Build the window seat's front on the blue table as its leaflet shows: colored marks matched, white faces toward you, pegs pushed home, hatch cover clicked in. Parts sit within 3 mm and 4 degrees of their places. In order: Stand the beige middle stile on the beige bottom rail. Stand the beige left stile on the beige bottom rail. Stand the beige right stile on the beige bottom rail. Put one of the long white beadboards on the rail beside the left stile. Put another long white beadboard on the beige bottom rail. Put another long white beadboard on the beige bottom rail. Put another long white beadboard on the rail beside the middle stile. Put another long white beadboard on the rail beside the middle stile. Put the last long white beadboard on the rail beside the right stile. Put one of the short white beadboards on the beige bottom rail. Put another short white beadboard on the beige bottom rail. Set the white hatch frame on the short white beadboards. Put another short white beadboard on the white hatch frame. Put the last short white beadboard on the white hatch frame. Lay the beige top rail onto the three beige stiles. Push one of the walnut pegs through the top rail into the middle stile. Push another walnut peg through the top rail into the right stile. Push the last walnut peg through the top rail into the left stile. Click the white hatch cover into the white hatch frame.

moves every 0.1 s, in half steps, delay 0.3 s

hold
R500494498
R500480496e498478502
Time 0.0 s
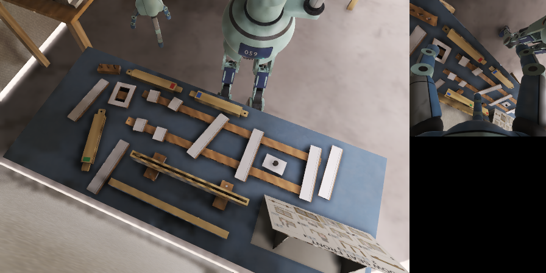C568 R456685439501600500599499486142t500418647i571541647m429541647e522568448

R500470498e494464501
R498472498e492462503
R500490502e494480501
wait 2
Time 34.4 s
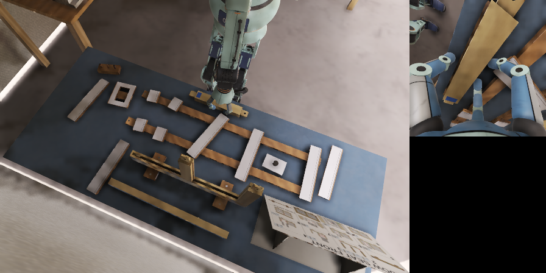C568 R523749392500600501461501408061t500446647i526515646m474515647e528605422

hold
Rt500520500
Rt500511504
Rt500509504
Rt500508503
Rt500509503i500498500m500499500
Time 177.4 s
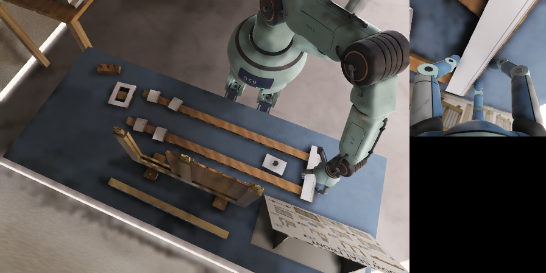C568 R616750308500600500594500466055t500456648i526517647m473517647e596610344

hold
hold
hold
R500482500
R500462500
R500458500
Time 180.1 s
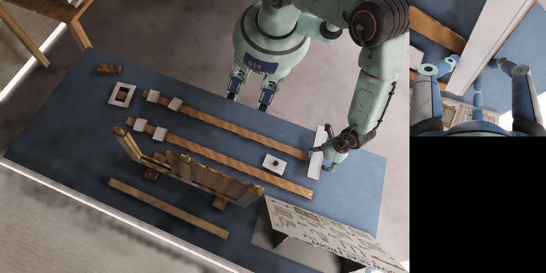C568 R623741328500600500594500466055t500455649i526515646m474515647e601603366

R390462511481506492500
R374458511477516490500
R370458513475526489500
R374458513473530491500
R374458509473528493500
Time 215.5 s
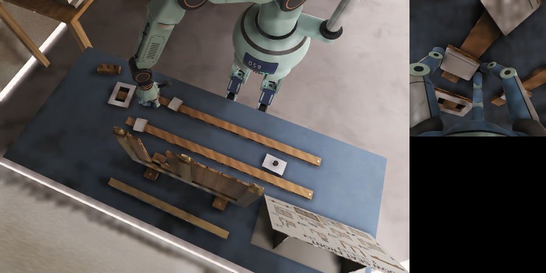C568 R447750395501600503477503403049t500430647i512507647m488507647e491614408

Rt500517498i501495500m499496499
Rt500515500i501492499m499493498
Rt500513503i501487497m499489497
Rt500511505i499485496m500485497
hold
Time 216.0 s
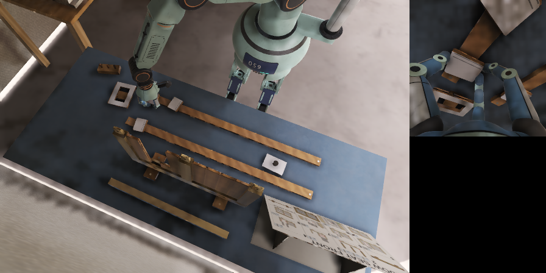C568 R447750395501600503477503403046t500440644i512511648m488511647e491614408

hold
R500476500
R500450496500500502500
R507426475497502514500
R513412449493504527500
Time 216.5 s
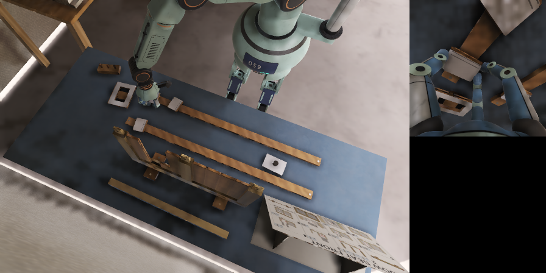C568 R447750395501600503477503403045t500435648i512506646m488506647e491614408

R517402429486502537500
R520400418478496540500
R520402418474490542500
R519400415470486541500
R521402416468486539500
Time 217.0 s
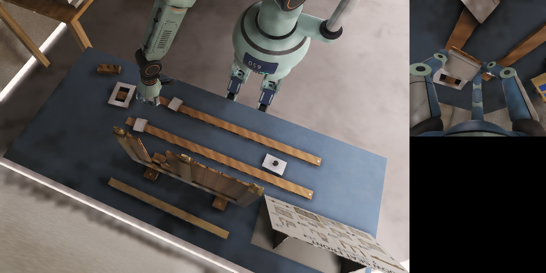C568 R448730385482598497476493403045t500435648i512506646m488505647e503595405

R521404414462488536500
R518404417453494529500
R518404417441498522500
R516408419437498512500
R514408421433496505500
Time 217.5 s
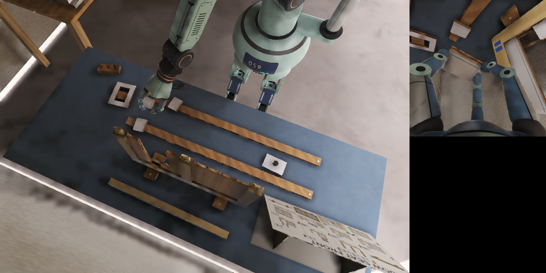C568 R453702361450580466495458409045t500435648i512506646m488505647e521576404

R514412423432490499500
R512414423432486495500
R509418427435482491500
R509428433439478490500
R505460448453480491500
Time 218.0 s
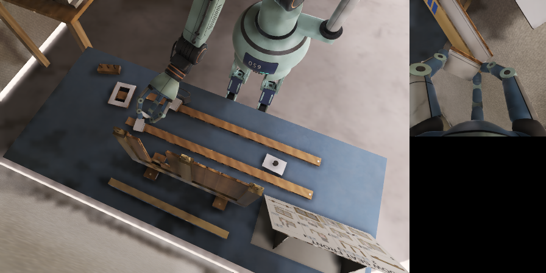C568 R458675338445542428503415448045t500435648i512506646m488505647e527572405

R501494466467484493500
R500518482480490496500
R498528496
R500520500
hold
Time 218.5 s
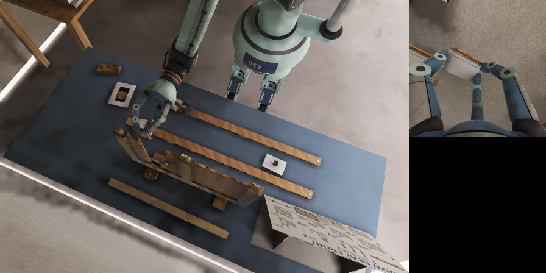C568 R461659321460507409498400494045t500435648i512506646m488505647e520579401

hold
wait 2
R496504502
R492508501
R494506501
hold
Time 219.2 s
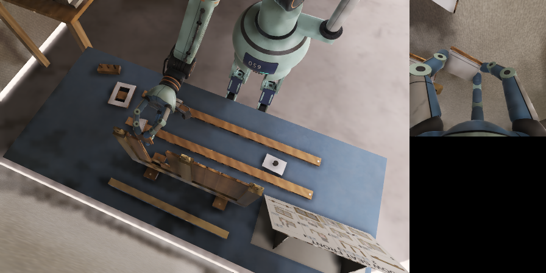C568 R461663321461504408498400497045t500435648i512506646m488505647e517583399

R500500500
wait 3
R502502500
R502506500
R500508498
R500508498
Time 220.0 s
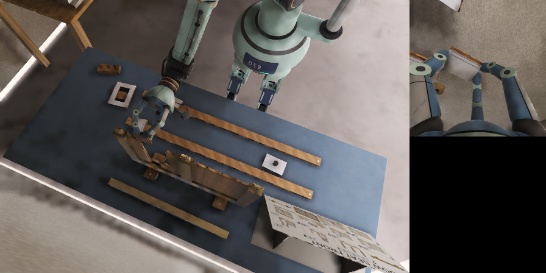C568 R460664321461504408498400497045t500435648i512506646m488505647e516584399

R500510500
R500510502
R500510500
R500508500
R500508500
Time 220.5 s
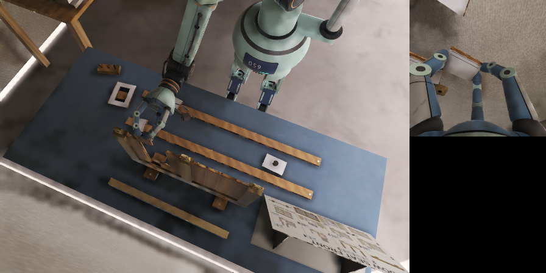C568 R460666321461504408498400497045t500435648i512506646m488505647e516585398

hold
hold
hold
R500526500
R502554500
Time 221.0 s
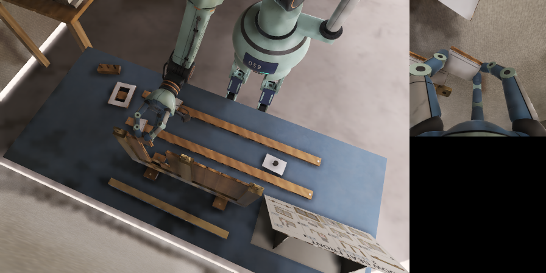C568 R460669321461504408498400497045t500435648i512506646m488505647e515587397

R502574500
R502582500502500502500
R502588500
R502590500
R502586500500500502500
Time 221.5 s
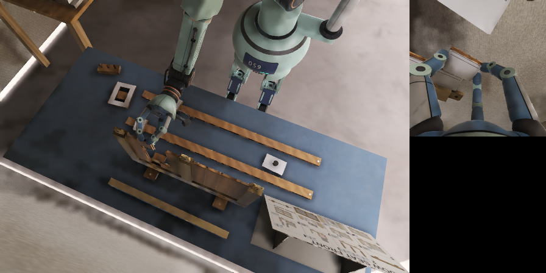C568 R460679321461504408498400497045t500435648i512506646m488505647e510595394

R502584500
R500564502
R500544502
R502524502
R502508500502500500500
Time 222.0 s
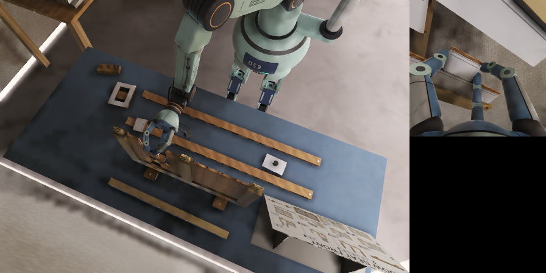C568 R461703321462503408500400496045t500435648i512506646m488505647e503616388

hold
hold
hold
R498500500
R498502500
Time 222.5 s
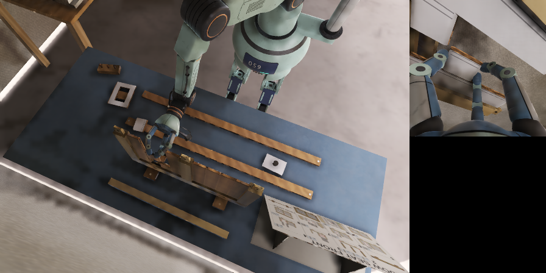C568 R461709321462504408500400496045t500435648i512506646m488505647e502621387

R498506500
R500508500
R500510500
R500510500
R500510500
R500508500
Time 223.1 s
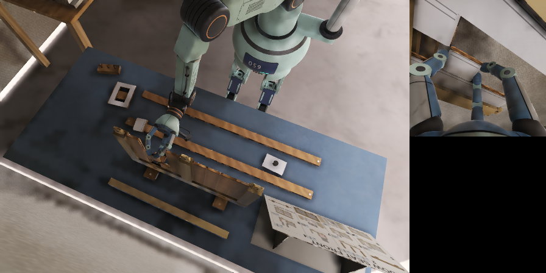C568 R461710321462504408500400496045t500435648i512506646m488505647e502622387

hold
R500502500
hold
hold
R500514500t500508498i500501500m501502500
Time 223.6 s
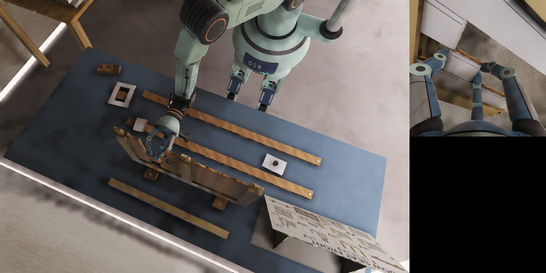C568 R460712321462504408500400496045t500435648i512506646m488505647e501624387

R500524500t500512496i500502501m501503500
R500518500t500511495i500503500m501504500
Rt500513496i500499500m500500499
Rt500511499i500494499m500495499
Rt500510503i500489498m500489498
hold
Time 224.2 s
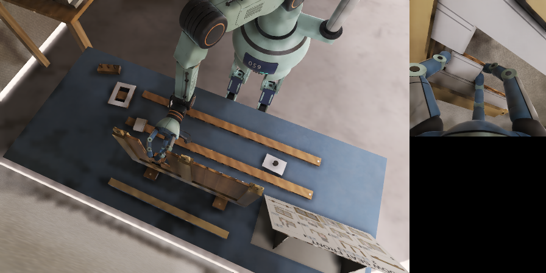C568 R460716321462504408500400496047t500439644i512512647m489512647e501628387

Rt500492499i502503500m495504500
Rt500489496i503506500m492508500
Rt500489495i504508500m493509499
Rt500494496i502504500m495505500
Rt500503500i500499500m498502501
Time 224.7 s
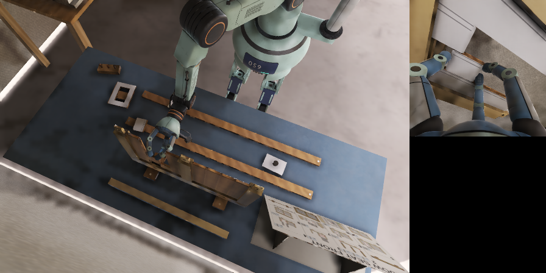C568 R461716321462505408500400495049t500437644i513511647m487511647e501627387

Rt500506502i498497500m500497502
Rt500506503i498497500m504493502
Rt500508503m506490501
Rt500509503m507491500
Rt500509503i500499500m502499499
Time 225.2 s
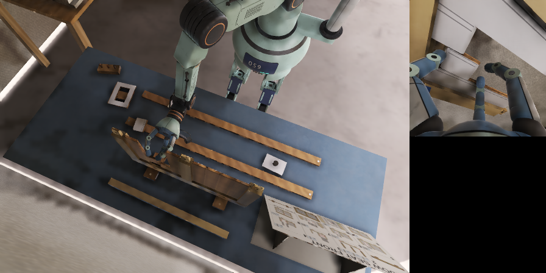C568 R461716321462504408500400495059t500432642i515514648m483517647e501628387

Rt500505502m499504499
Rt500500501m496507498
Rt500494499m497505499
Rt500490496
Rt500491495m499500500
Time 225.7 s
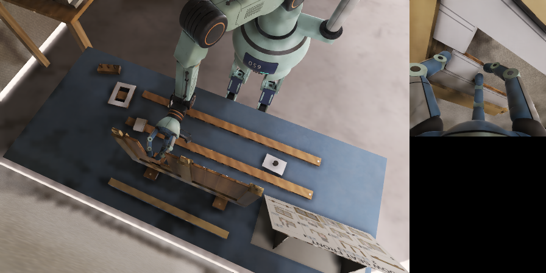C568 R461716321462505408500400495049t500439645i514513648m487512647e501628387

R500500500502500500500t500499498m500499501
R500498500513500493500t500504501
R500494502525500488500t500506502
R500492502534500485500
R500496502536500483500m499500500
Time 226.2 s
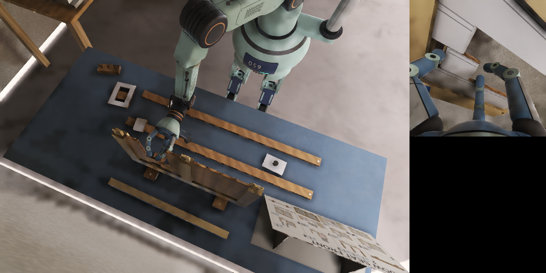C568 R461716321462506408499400493057t500431641i514513648m485515647e501627387

R502506502531500487500
R502520500523500490500m497500500
R498534498m497500501
R498540500
R498538498m497501502
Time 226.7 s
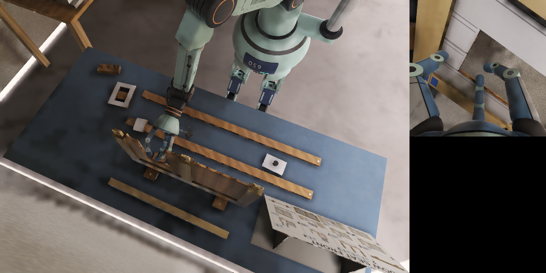C568 R461717322464536414488407466053t500436643i514513648m486514647e505611388

R498526498m496501502
R500512498m495502502
hold
Rm494501502
hold
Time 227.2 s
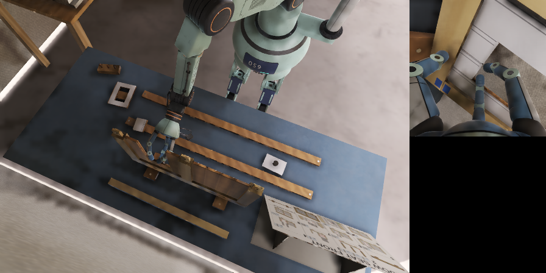C568 R461725322464539415486408463053t500436643i514513648m486514647e504617387

R498500500m494500501
R501494508
R508488521m495499500
R516488538m498500500
R519490548t500501501i501499500m502499499
R516492540t500503502i501498499m502498499
R514496525t500503503i502498499
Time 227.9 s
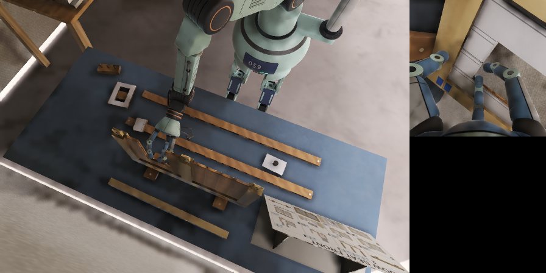C568 R462724324465539415486408463056t500436643i514513648m481514648e504615388

R507500513t500503502i502498499m500498499
Rt500502502
R500500500m500499500
hold
R498500502500502498500t500511500i505503500m496501500
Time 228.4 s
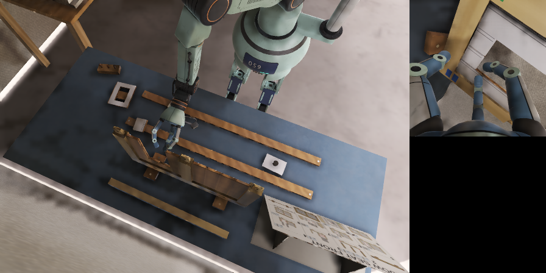C568 R466722333465539415486408463052t500438646i516510647m482512647e502612391

R493500509503508490500t500515500
R488502521506516481500t500514500
R482502534507528471500t500512500
R476504544506536462500t500512500
R473504548504542458500t500512500
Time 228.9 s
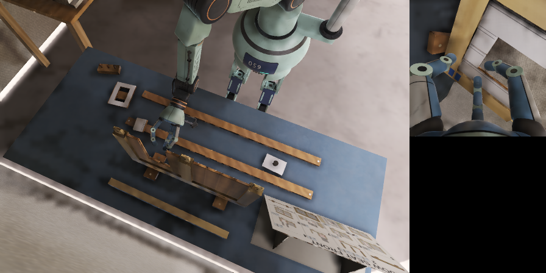C568 R465723335463542417480409463049t500451647i520512646m479512646e502611392

R471504549504546458500t500512500
R471504551502550460500t500509500m501500500
R471504551500550462500t500508497i489493495m511494495
R471504549500550464500t500505500i501500500m500501500
R471504549498554464500t500509497i490494496m511494496
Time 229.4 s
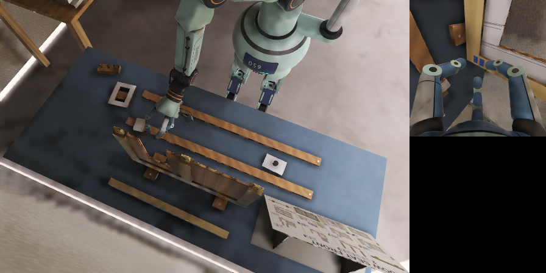C568 R457724348454561436437426475038t500468647i521513646m478512647e504602395

R471504547495556465500t500517493i483490490m517490490
R471504549495556467500t500499501i504503502m495502502
R471504549495556469500t500494503i510506504
R469504553497554472500
R459506568503552472500
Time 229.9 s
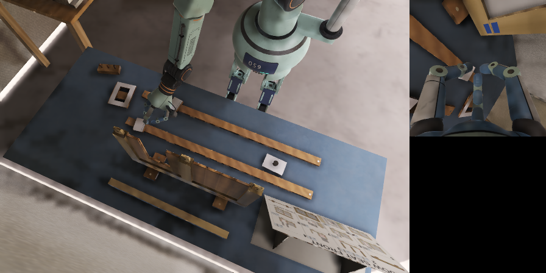C568 R449726362451576458413453516006t500485642i508504640m493504640e506596399

R449508583511548469500
R440510596519540468500
R438510600521534470500
R442508593513542471500
R449506583505554474500
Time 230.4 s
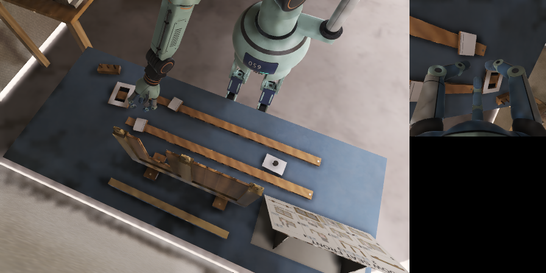C568 R438728382460590484422475557034t500475646i521512646m478512647e503595405

R463506565498560480500
R469506553494562483500
R471506547493562485500
R473506546493562487500
R473506548491564487500
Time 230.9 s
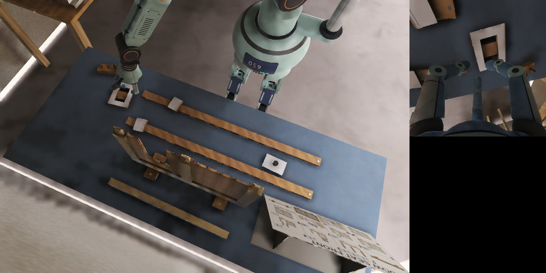C568 R425731404481598503452488587034t500475646i521513646m478512647e493602415

R471506545491560487500
R474514542491556489500
R480524534493546491500
R490530521497524494500
R495532508500508498500
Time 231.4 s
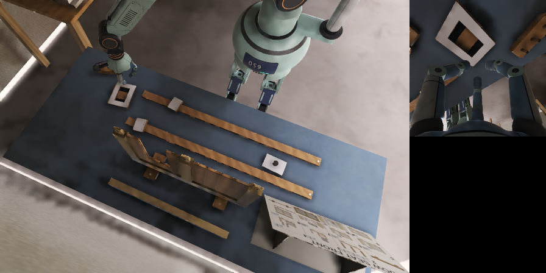C568 R418732417497600502508498600034t500475646i521513646m478512647e486612424

R500520500
hold
hold
hold
Rt500491500i495497500m505498500
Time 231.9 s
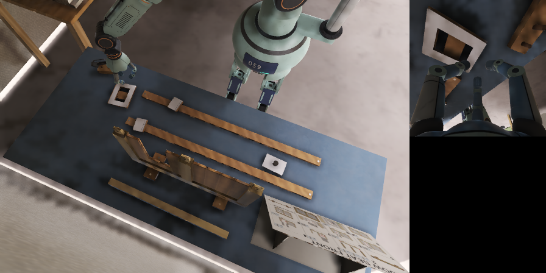C568 R416739421501600501525499597034t500475646i521513646m478512647e482621428

hold
Rm505498500
hold
hold
hold
hold
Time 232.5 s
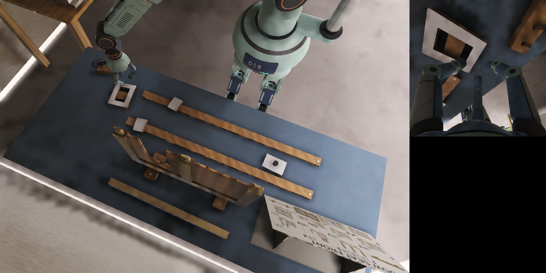C568 R416739421500600501525499597033t500467647i517510646m482510647e482620427

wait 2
R498524500498500500500
R498550498498498498500
R498554498
R500542498
R502522500
R500506500
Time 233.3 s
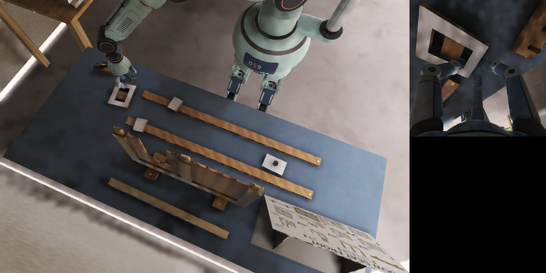C568 R416746420502600500524499597032t500466647i516510646m483510647e481625428

hold
hold
Rt500507501
Rt500504502
Rt500504502
Rt500505502
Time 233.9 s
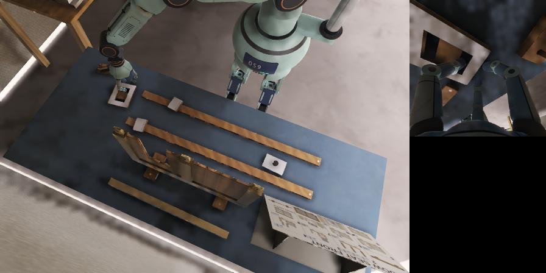C568 R416750420501600500524500597032t500466647i516510646m483510647e481630428

hold
Rt500506501
Rt500507500
Rt500508500i500499501
Rt500509499m500498500
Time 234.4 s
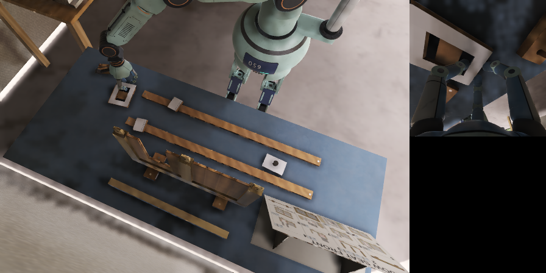C568 R416750420501600500524500597027t500474650i516510646m484510647e481630428

Rt500509498i501497501m499497499
Ri500495499m499494498
Ri500493499m499493498
R500496500i500492498m500492498
R500476500
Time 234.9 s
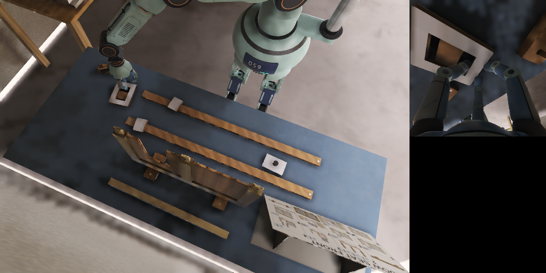C568 R416750420501600500524500597026t500478651i517511648m483512647e481630428

R502454496500496502500
R510436479503476506500
R520432458509456511500
R526432444511444515500
R530440443508438517500
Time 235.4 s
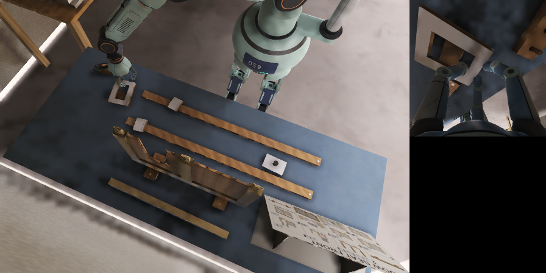C568 R416743420500600500520500598025t500477651i517509647m483509646e481625427

R530442441508436519500
R530444443510436519500
R530442441510438519500
R532436437508438521500
R537426427501442526500
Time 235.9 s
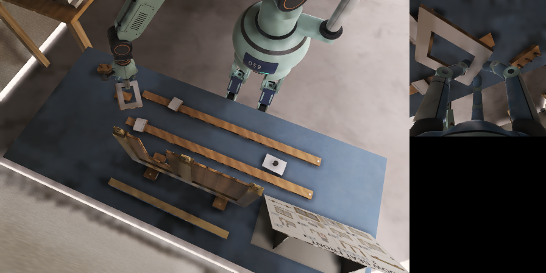C568 R423726405482598503466490594025t500476651i517509647m483509646e492603417

R542420420495450530500
R545414414487462531500
R545414414481472532500
R542418418479478530500
R542424418477478528500
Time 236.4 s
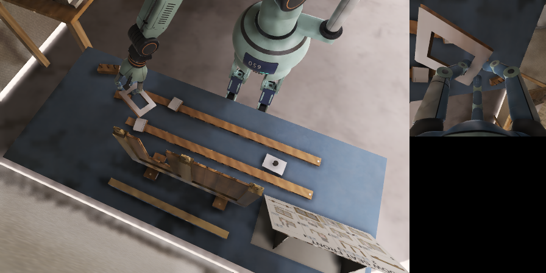C568 R433705385459590489427474564025t500476651i517509647m483509646e508583411

R542426418483468532500
R540424420490458539500
R535430429498454540500
R533436435504450543500
R530440439506450545500
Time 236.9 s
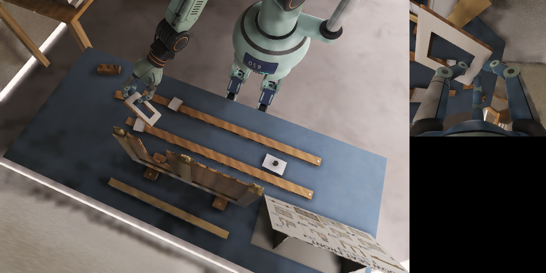C568 R444682361441570461422461549025t500476651i517509647m483509646e525569411

R528442441505452547500
R526442440505456547500
R528442439505456551500
R528442441501458552500
R528440441499460552500
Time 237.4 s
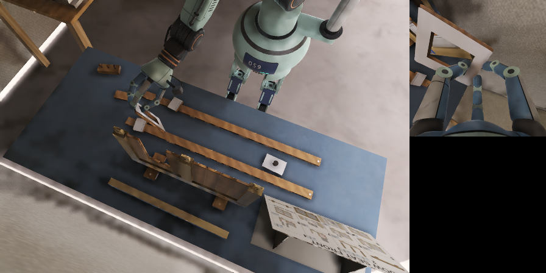C568 R453664343440546435432428511025t500476651i517509647m483509646e533565412

R528442441499462554500
R526446442497464554500
R521468454496472544500
R515494467495480532500
R508516481496488518500
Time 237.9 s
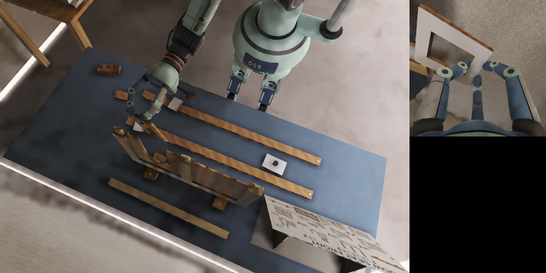C568 R461647326452519414475404492025t500476651i517509647m483509646e534565410

R503526492
R500520500
R500508502
hold
hold
